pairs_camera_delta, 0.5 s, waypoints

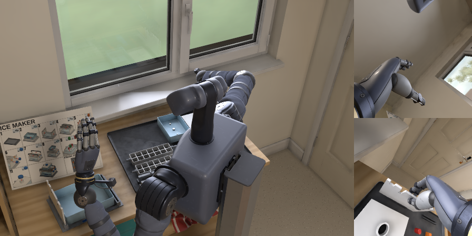R 211 -80 2303, -3 77 64, 91 -24 34, 1, tips 15 38 125, 24 54 125, 6 54 126, -9 40 61, -21 39 55. L -302 37 1419, -35 -88 32, -52 46 72, 96, tips 15 12 123, 21 -106 124, 4 -106 125, -13 -107 122, -28 -104 102. Base. Camera 1532, 3 -77 -64

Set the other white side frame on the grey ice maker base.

R: position x=-25 y=-21 z=-53 rotation rx=+0.7 ry=-11.9 rz=-9.8 grip=-1 thumb thumb_x=+2 thumb_y=+16 thumb_z=-6 index index_x=-2 index_y=-7 index_z=-3 middle middle_x=-1 middle_y=-9 middle_z=-4 ring ring_x=+0 ring_y=+0 ring_z=-3 little little_x=+0 little_y=+1 little_z=-3 | L: position x=+0 y=+1 z=-1 rotation rx=+0.0 ry=+0.2 rz=+0.1 | base forward=+1 left=+0 turn_left=+0.0
